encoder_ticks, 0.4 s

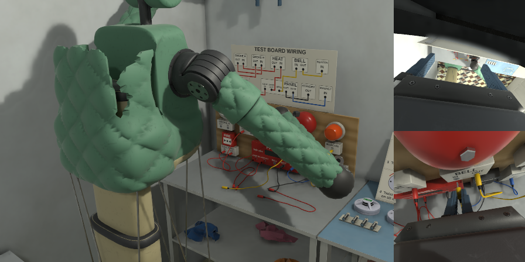R joints 31 39 -49 114 20 -80 54, 756 -178 185, 57 0 -82, 1 -100 0, 11. L joints 125 18 -108 68 123 -97 47, 882 34 813, 0 0 -100, 0 -100 0, 110. Torso joints 922. Camera -861 -1030 921, 70 63 -34, 65 -76 -6
2395,2493,1485,3345,2279,1139,2657,11,3476,2251,814,2823,3447,946,2580,110,922

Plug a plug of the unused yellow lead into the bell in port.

2398,2487,1486,3338,2278,1137,2659,0,3475,2251,814,2823,3447,946,2580,110,922
